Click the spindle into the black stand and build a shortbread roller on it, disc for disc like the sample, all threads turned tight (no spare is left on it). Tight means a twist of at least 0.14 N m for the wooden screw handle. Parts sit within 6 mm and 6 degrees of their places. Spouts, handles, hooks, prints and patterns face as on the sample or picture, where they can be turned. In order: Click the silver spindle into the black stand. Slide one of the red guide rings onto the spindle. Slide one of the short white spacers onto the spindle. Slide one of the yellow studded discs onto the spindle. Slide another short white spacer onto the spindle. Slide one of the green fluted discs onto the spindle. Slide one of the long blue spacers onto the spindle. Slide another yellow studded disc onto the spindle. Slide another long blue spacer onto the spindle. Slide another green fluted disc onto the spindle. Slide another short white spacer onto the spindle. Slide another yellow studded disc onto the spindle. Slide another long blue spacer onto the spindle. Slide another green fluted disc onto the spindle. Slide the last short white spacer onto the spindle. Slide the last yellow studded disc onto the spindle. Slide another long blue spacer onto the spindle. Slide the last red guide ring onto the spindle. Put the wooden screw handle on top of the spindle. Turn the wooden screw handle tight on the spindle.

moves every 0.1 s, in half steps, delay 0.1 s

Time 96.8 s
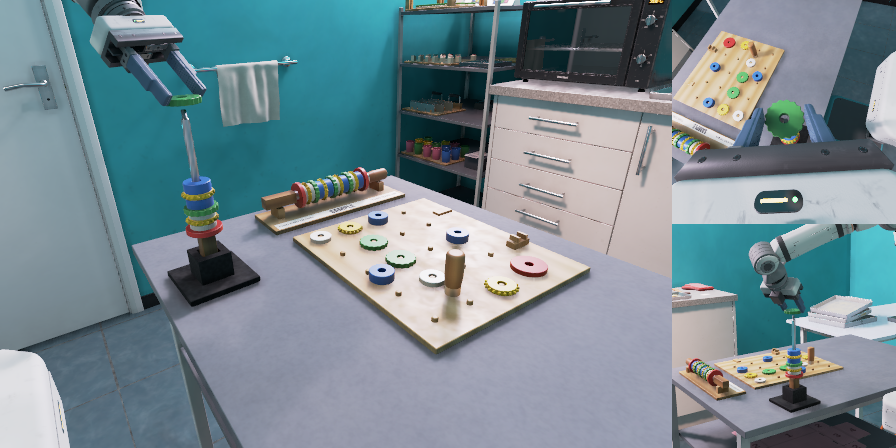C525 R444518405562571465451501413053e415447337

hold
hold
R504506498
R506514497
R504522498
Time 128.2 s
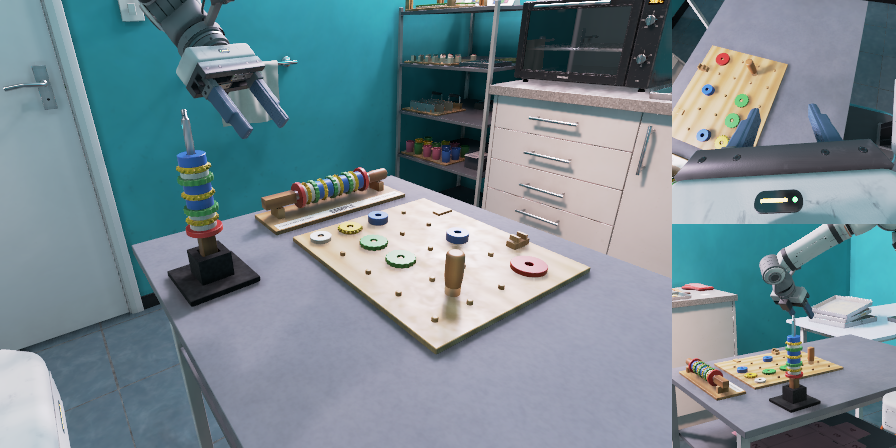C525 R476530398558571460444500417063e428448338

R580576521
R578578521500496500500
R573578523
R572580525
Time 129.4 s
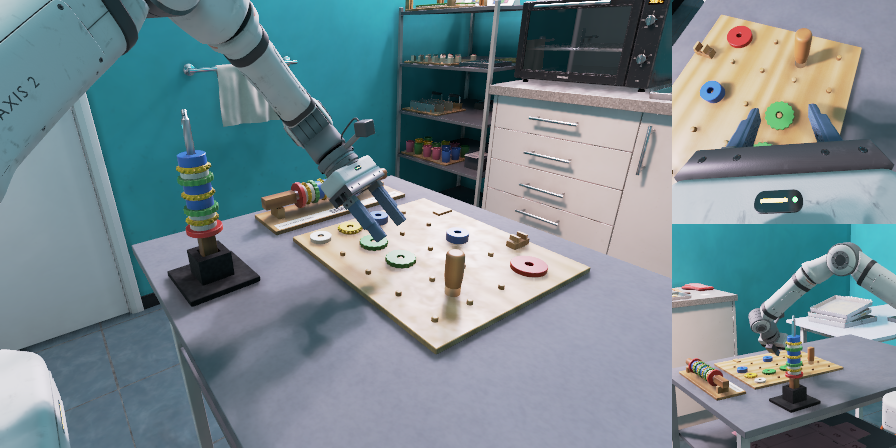C525 R520578413559571462446499416063e455482366

hold
hold
hold
hold
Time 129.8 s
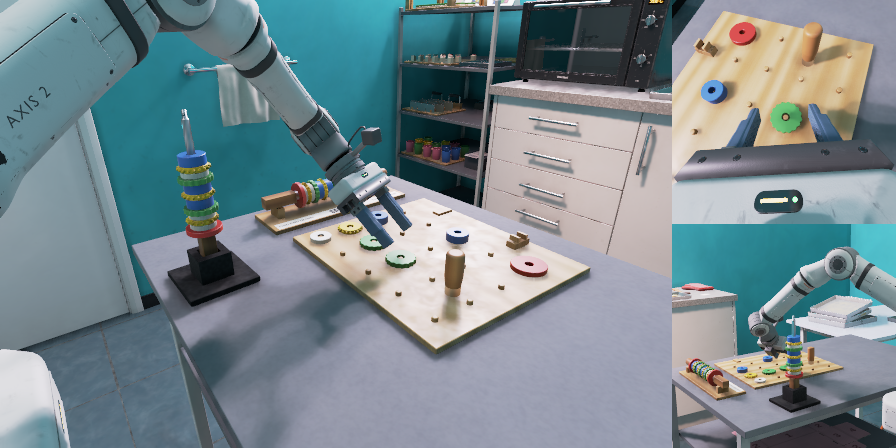C525 R523580414560571462447500415063e456484367

R505512494
R511526491
R514538491
R510540495
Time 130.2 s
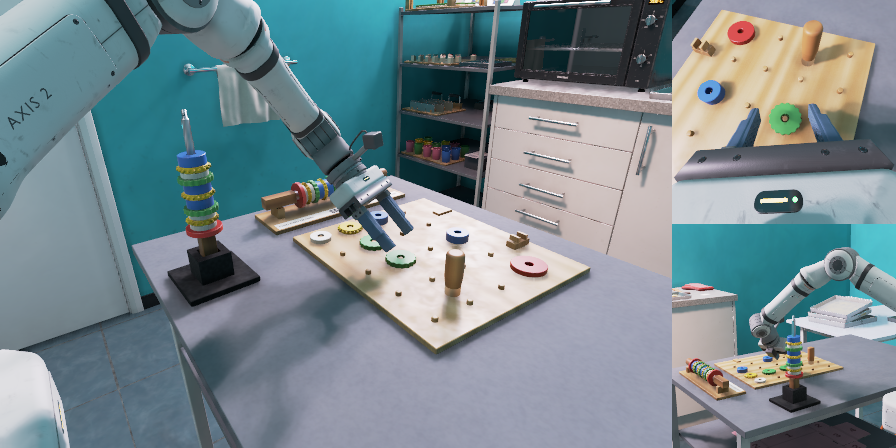C525 R524582413560571462447500415063e457485367

R504532496
R501520499500500500460
R501508499500500500460
R501502499500500500460
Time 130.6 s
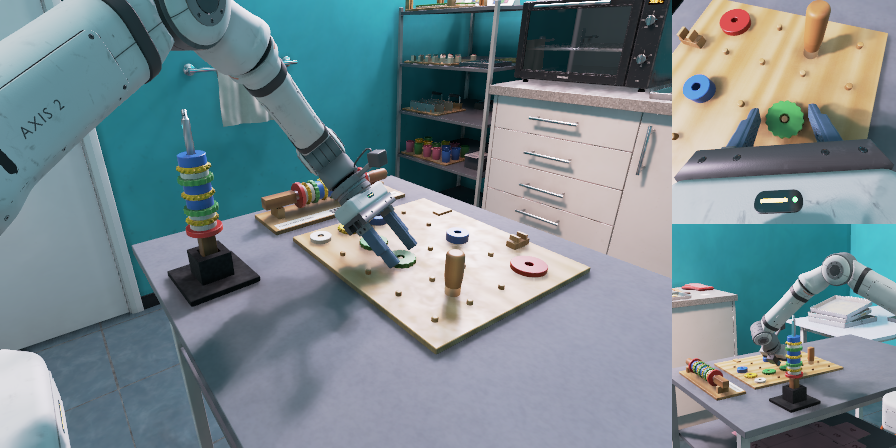C525 R525589412560571462447500415061e459489369

R501500499500500500460
R500500500500500500490
R500500500500500500490
R500500500500500500490
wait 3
R499476499
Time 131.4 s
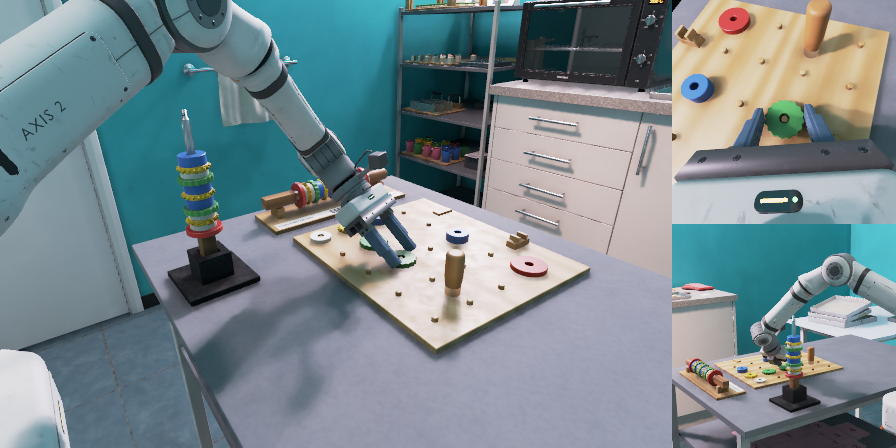C525 R525589412560571462447500415052e459489369

R496450499
R483422498
R470408497
R457400499500498500500
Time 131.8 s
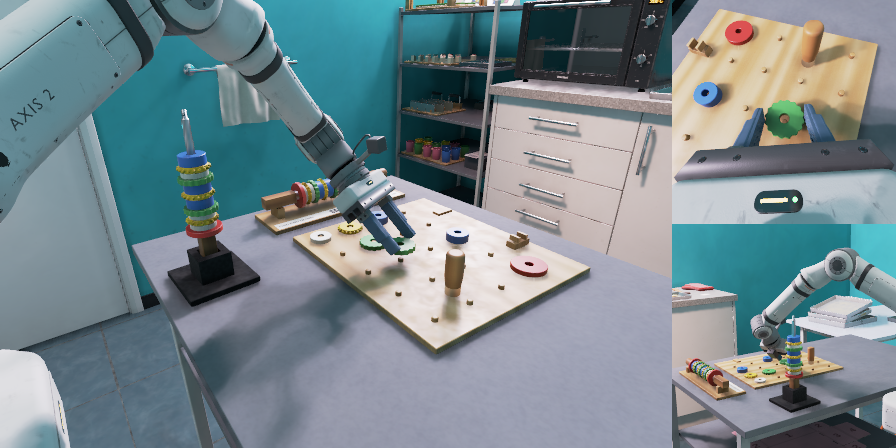C525 R524581411560571462447500415052e457483366

R449402497
R445404496
R445406496499498501500
R442408496
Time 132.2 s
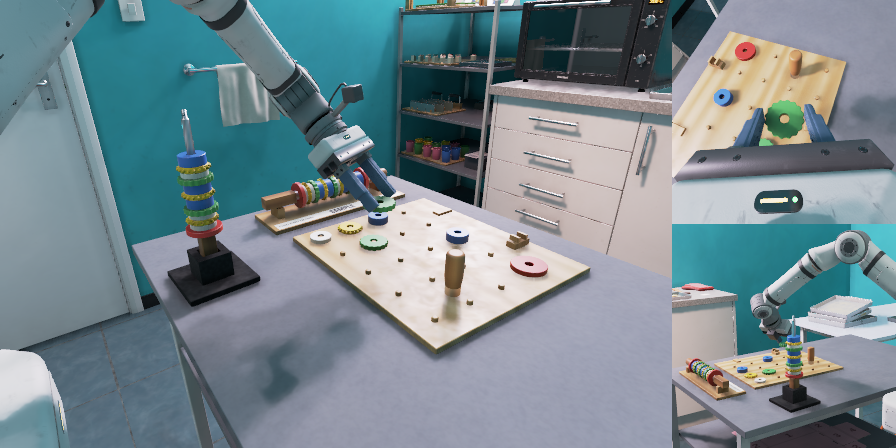C525 R513558411560571463448500415052e446467357

R442410496500498500500
R439412496
R436412496
R430416494500498500500
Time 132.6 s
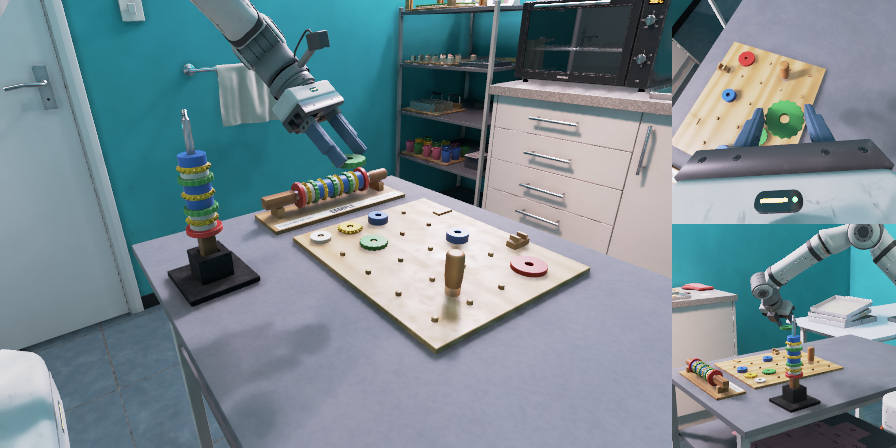C525 R502542410561571464449500414052e440459351

R425424494
R417432493
R411442495499500501500
R405452495499498501500
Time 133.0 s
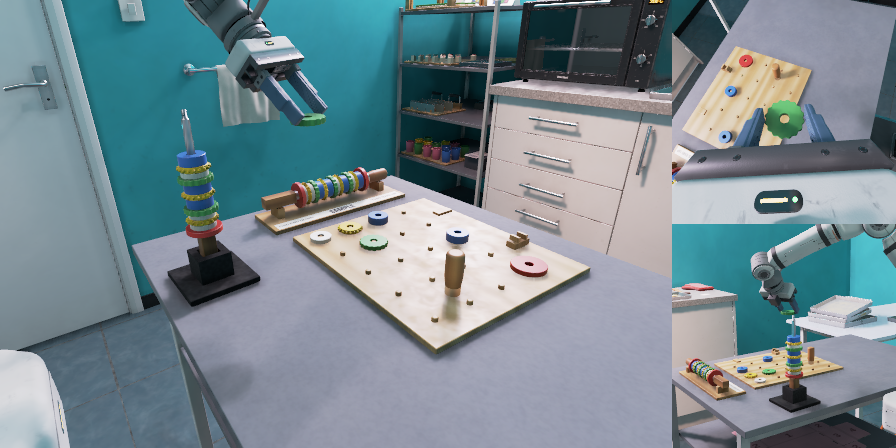C525 R486526409561571465450501413052e431452344

R401462494
R396476493
R393488493500500500500
R396500493500498500500
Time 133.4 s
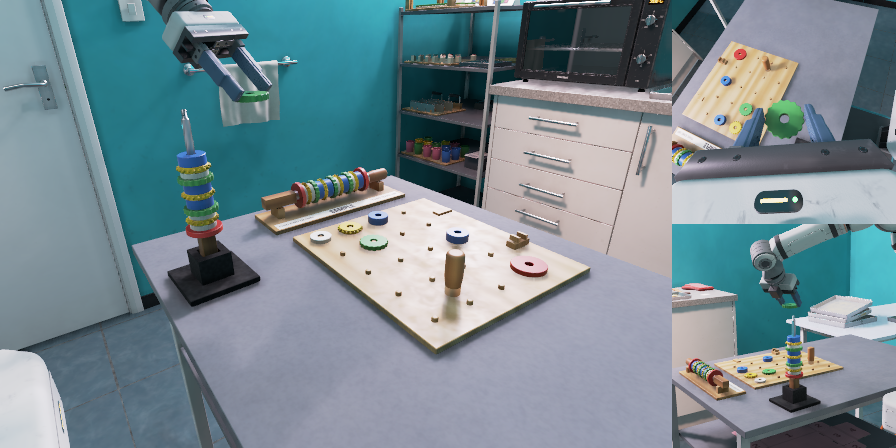C525 R466517407562571466451500413052e423448338

R403506494
R426508495
R453506498
R479504500
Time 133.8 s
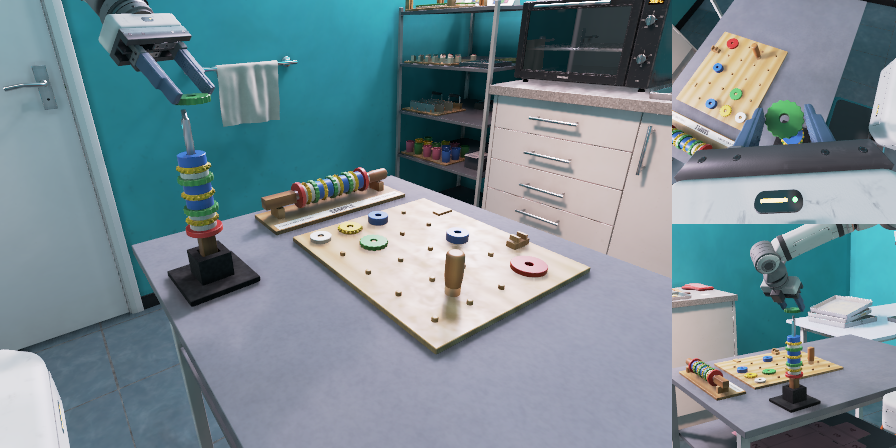C525 R446518405562571467452501412052e416447337

hold
hold
hold
R503506497
R506514497
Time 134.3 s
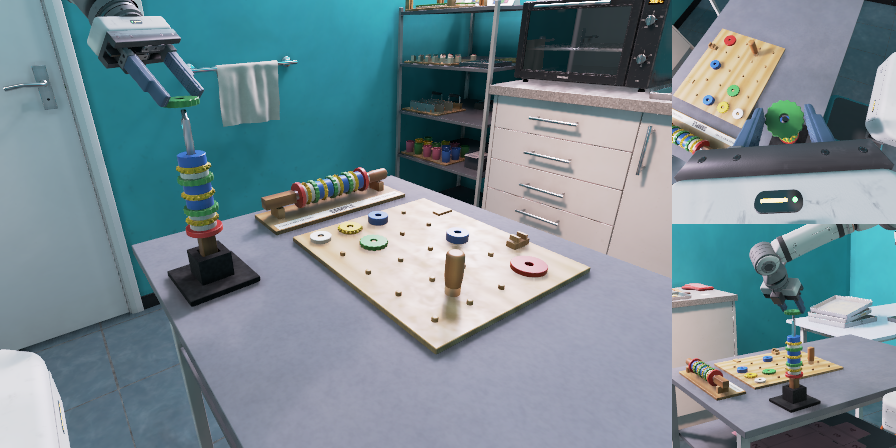C525 R444518405562571466452500412052e415447337

R504520498
R503526500
R500532500
R500538500
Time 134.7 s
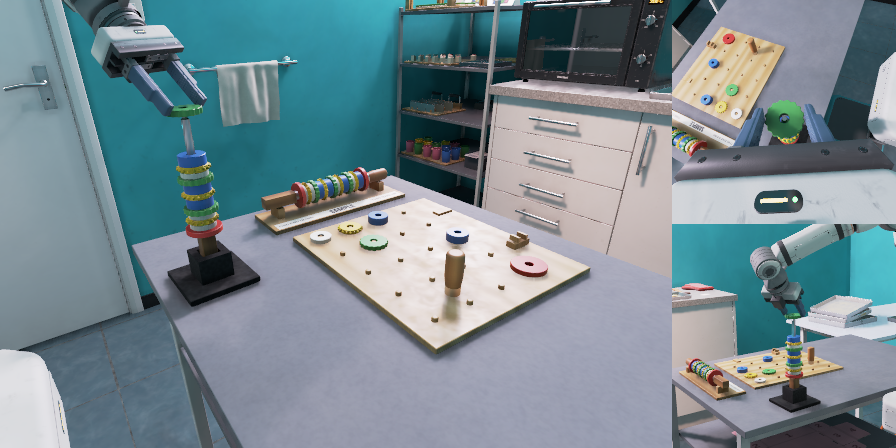C525 R444522405562571466452500412052e415447338

R500550500
R500558500
R500548500
R500530500500500500510
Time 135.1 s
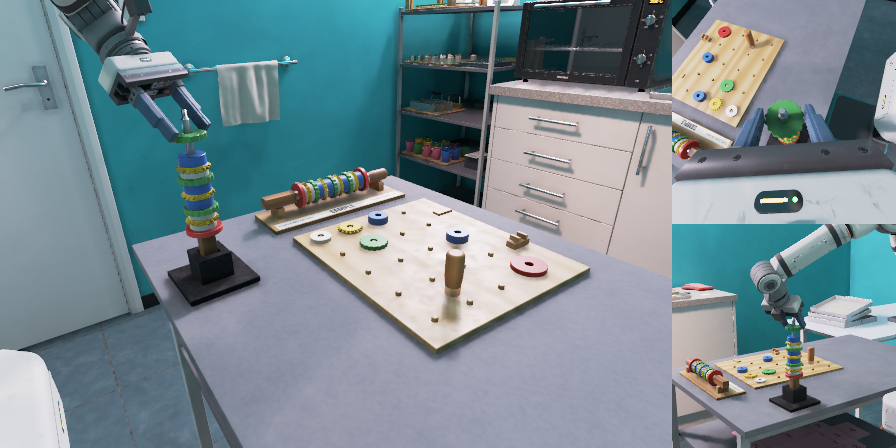C525 R445532405562571466452500412052e415449341

R500514500500500500509
hold
hold
hold
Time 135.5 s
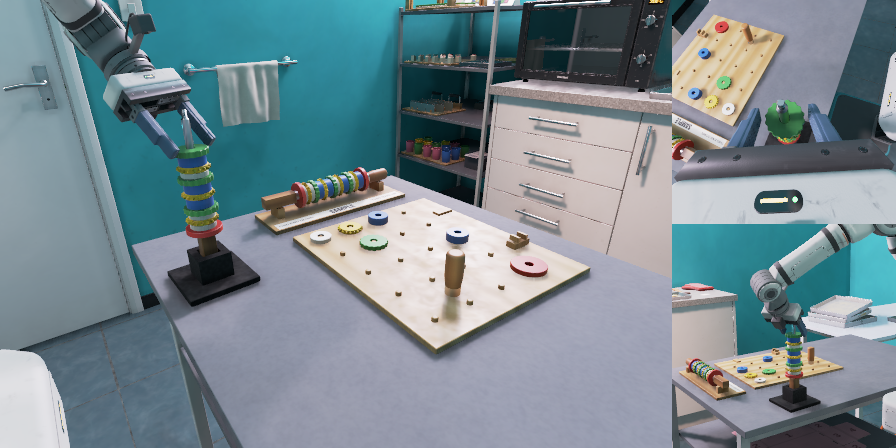C525 R445537405562571466452500412061e415451343

hold
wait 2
R479490511
R460480523500500500490
R444476541501502501500
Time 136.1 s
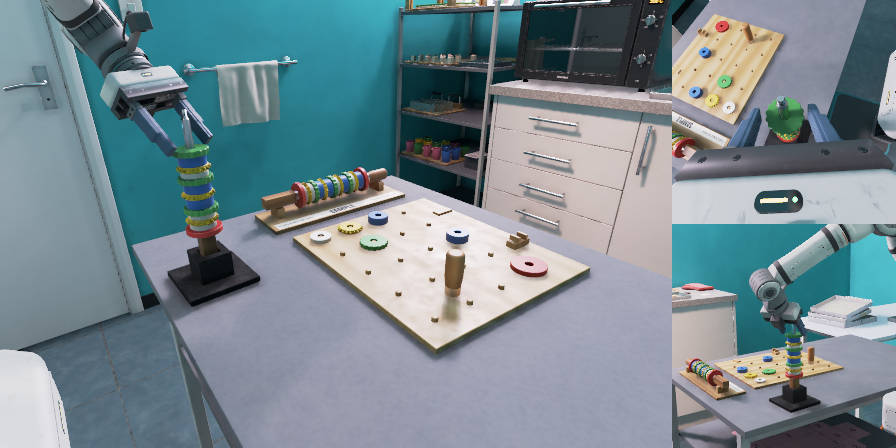C525 R442535406562571466452500412061e414451343

R448478555502504504500
R480492570505506507500
R515512578508510510500
R546528571509512511500
